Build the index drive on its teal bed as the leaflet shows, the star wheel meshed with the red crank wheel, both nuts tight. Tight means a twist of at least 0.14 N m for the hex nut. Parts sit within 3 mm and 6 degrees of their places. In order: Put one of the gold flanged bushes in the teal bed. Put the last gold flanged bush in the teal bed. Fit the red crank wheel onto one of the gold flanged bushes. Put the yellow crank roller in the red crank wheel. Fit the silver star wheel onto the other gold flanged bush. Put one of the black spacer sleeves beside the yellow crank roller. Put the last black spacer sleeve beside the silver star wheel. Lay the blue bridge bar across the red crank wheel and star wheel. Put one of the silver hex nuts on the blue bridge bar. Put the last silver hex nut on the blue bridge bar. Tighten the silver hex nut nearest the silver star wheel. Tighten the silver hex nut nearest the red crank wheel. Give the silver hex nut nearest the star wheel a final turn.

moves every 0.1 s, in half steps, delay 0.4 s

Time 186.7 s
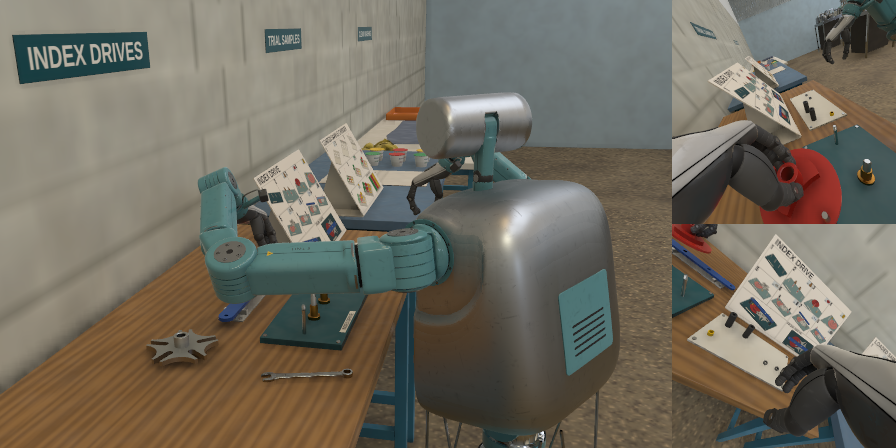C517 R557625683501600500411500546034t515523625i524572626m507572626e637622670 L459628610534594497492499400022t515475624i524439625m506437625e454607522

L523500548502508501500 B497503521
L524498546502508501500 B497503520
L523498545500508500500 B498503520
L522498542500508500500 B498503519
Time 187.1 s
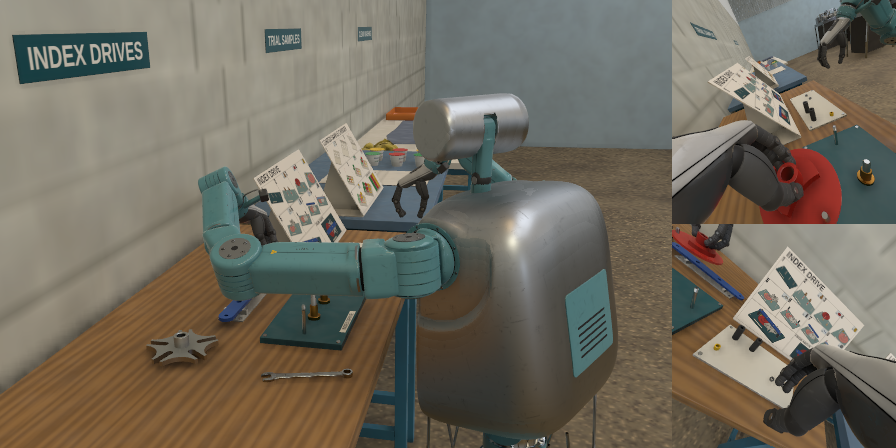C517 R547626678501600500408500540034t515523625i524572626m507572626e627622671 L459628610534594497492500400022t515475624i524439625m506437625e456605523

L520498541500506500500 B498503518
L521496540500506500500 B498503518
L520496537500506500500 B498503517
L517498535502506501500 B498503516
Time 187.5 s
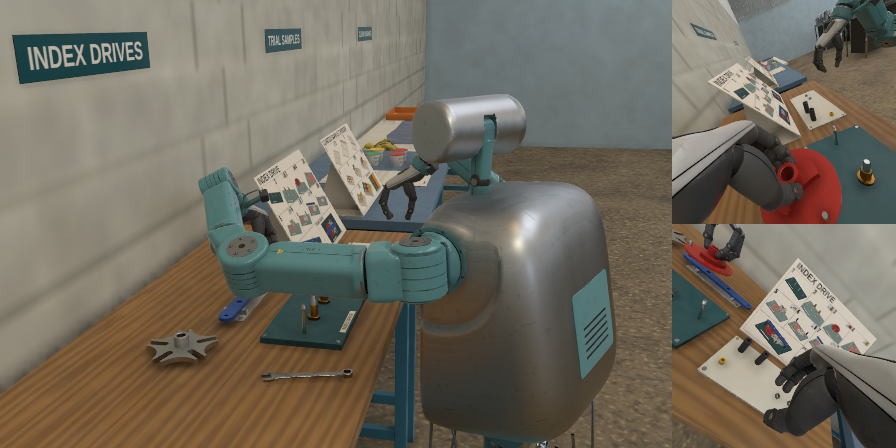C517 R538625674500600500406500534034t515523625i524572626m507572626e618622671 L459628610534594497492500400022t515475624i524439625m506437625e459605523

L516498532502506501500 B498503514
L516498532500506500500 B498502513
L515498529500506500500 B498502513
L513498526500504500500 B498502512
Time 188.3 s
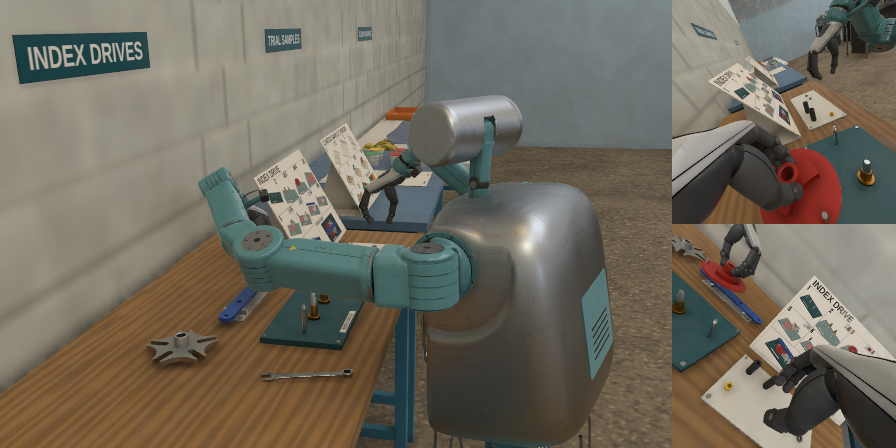C517 R526626666500600500403500525034t515523625i524572626m507572626e605622670 L459628610534594497492500400022t515475624i524439625m506437625e466603525

L506498513499502502500 B499501506
L506498510500502500500 B500501505
L503498506 B500501504
L502498505500502500500
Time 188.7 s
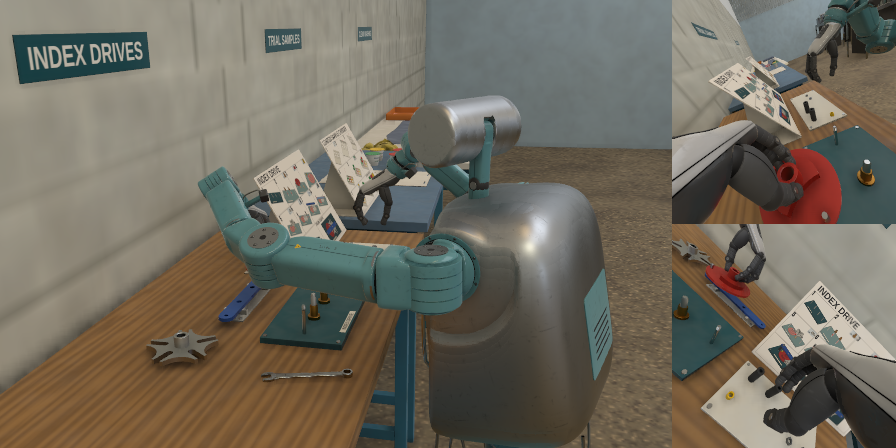C517 R522625663500600500402500522034t515523625i524572626m507572626e601622670 L459628610535594497493500400022t515475624i524439625m506437625e469602526

hold
hold
hold
hold
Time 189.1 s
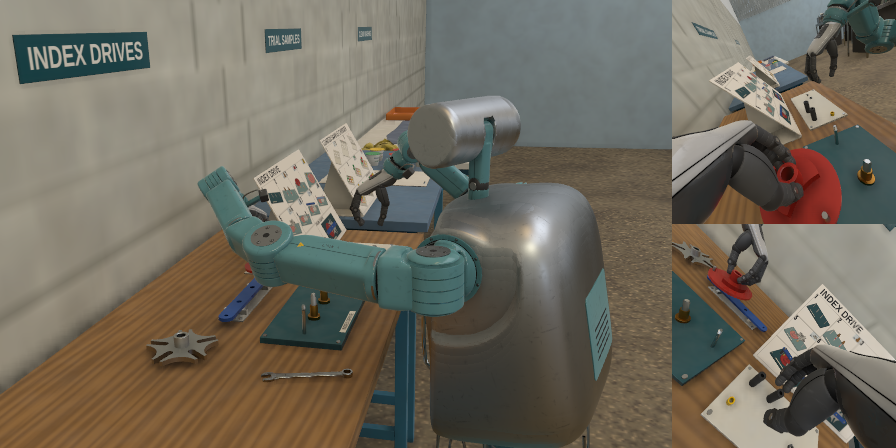C517 R520626661500600500402500521034t515523625i524572626m507572626e599622670 L459628610534594497493500400022t515475624i524439625m506437625e471601527

L508498491500504500500
L521500480501510503500
L538504462502520504500
L553506443502528504500
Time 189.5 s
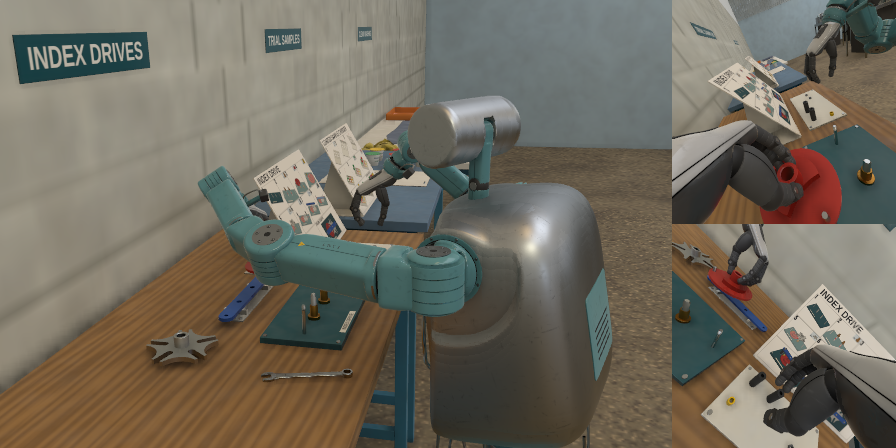C517 R520625661500600500402500521034t515523625i524572626m507572626e599622670 L459628610534594497492499400022t515475624i524439625m506437625e471601528

L567506430501536503500
L576506423501540503500e482524442
L572508426501538503500e486520448
L563508434499534502500e492518461
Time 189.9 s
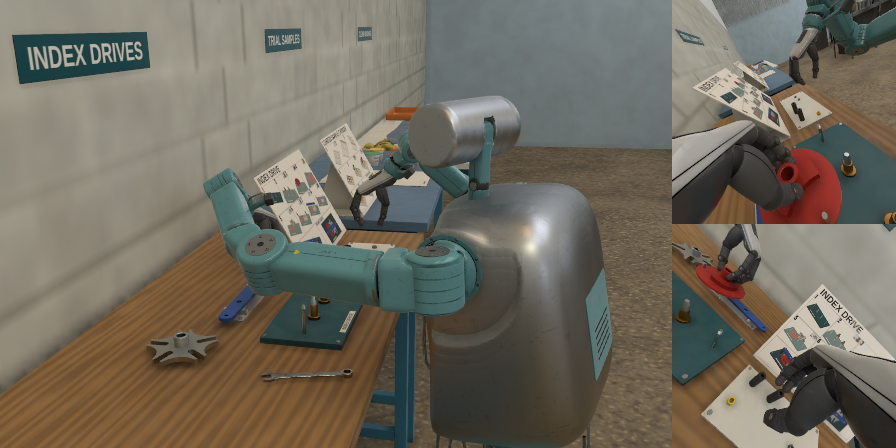C517 R520625661500600500402500521034t515523625i524572626m507572626e599622670 L465629604532595494481500402022t515475624i524439625m506437625e468603522

L545504454499524502500e496510475
L527500472498516499500
L512500486
hold
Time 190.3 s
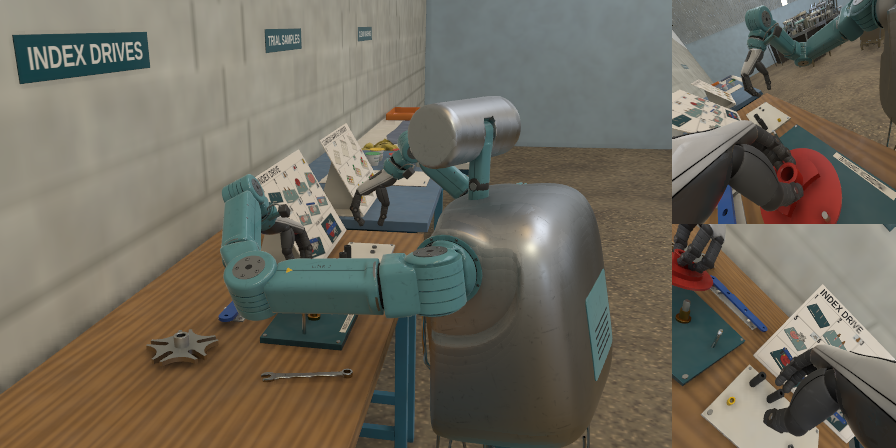C517 R520625661500600500402500521034t515523625i524572626m507572626e599622670 L480631589526596487456500410022t515475624i524439625m506437625e465609510

hold
hold
hold
hold
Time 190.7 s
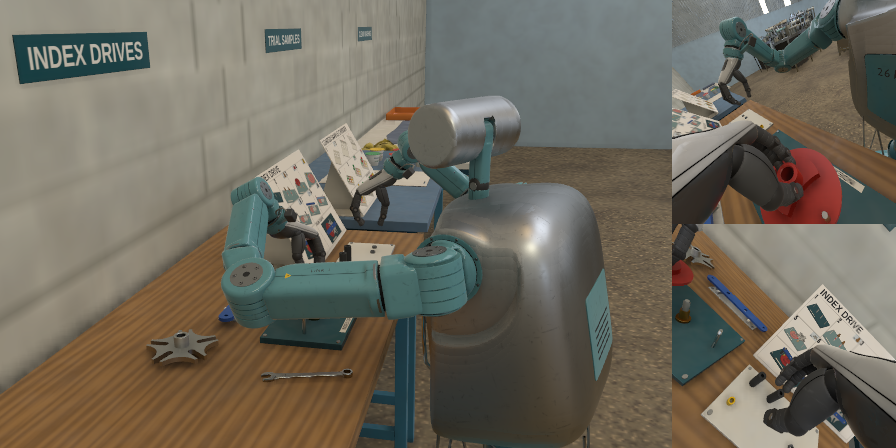C517 R520625661500600500402500521034t515523625i524572626m507572626e599622670 L485632583524596484447499415022t515475624i524439625m506437625e464611506

hold
L501506498502500501500
L502514497503500502500
L501518498503498502500
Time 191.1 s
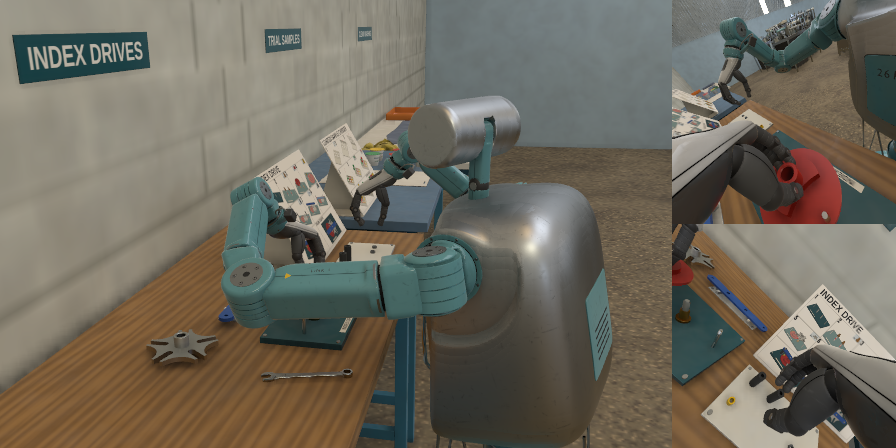C517 R520625661500600500402500521034t515523625i524572626m507572626e599622670 L485631583525596484447499415022t515475624i524439625m506437625e464611506

L501520498
L500526500
L500530500
L500528500
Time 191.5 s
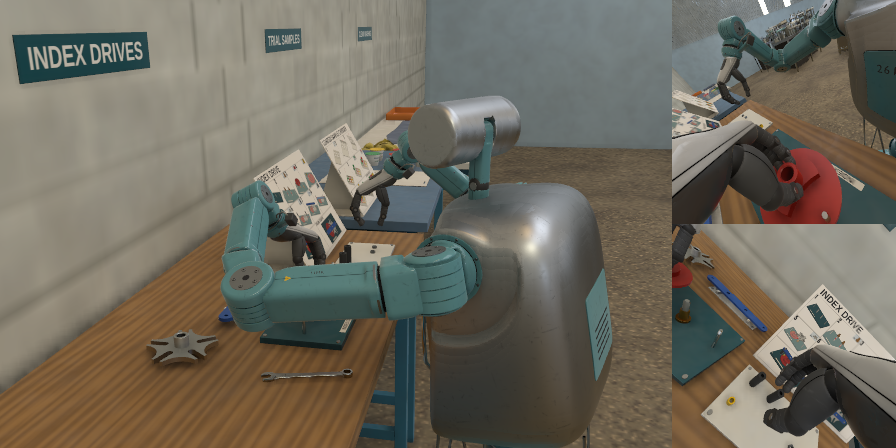C517 R520625661500600500402500521034t515523625i524572626m507572626e599622670 L485634583524596486447500415022t515475624i524439625m506437625e464612505

L500522500
L500524500
L500528500
L500524500
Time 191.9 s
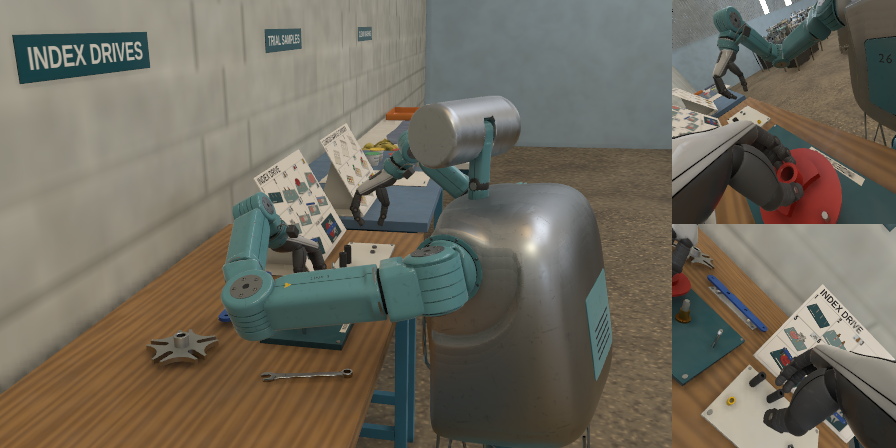C517 R520625661500600500402500521034t515523625i524572626m507572626e599622670 L485640583524596486448500415022t515475624i524439625m506437625e464615503

L500518500
L500508500
hold
L500498500
